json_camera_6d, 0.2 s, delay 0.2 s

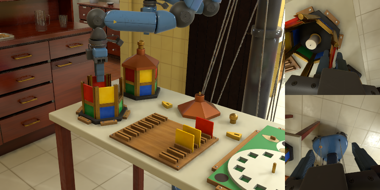R 36 -340 1685, -1 93 38, 31 -36 88, 94. L -167 -68 1243, -1 93 38, -32 -36 88, 20. Base. Camera 526, 1 -93 -38
{"right": {"position": [0.036, -0.340, 1.685], "rotation": [-0.951, -0.126, 0.282, 0.308, -0.356, 0.882], "gripper": 0.094}, "left": {"position": [-0.167, -0.068, 1.243], "rotation": [-0.948, 0.112, -0.299, -0.319, -0.362, 0.876], "gripper": 0.020}, "base": [0.000, 0.000, 0.000]}

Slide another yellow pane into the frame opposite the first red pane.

{"right": {"position": [0.036, -0.340, 1.685], "rotation": [-0.951, -0.126, 0.281, 0.308, -0.356, 0.882], "gripper": 0.094}, "left": {"position": [-0.162, -0.096, 1.227], "rotation": [-0.950, 0.110, -0.291, -0.311, -0.363, 0.879], "gripper": 0.020}, "base": [0.000, 0.000, 0.000]}
